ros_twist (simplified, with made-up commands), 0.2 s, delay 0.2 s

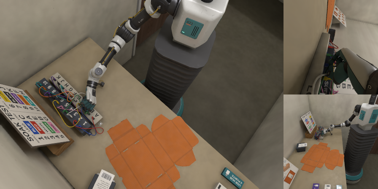R 543 -400 876, 81 -38 -44, 50 84 19, 0, tips 16 39 105, 19 54 108, 6 45 63, -10 42 56, -22 42 51. Base. Camera 821 -30 2041, -41 -7 -91, -39 91 11

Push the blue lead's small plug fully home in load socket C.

twist: {linear: {x: 0.004, y: 0.003, z: 0.011}, angular: {x: 0.00, y: 0.00, z: 0.00}}
gripper: {position: 0.000}
thumb: {thumb_x: -0.003, thumb_y: -0.024, thumb_z: 0.013}
index: {index_x: -0.004, index_y: 0.029, index_z: 0.016}
middle: {middle_x: 0.000, middle_y: -0.005, middle_z: 0.023}
ring: {ring_x: 0.000, ring_y: -0.001, ring_z: 0.010}
little: {little_x: 0.002, little_y: -0.001, little_z: 0.009}
cmd_vel: {linear: {x: 0.000, y: 0.000}, angular: {z: 0.00}}
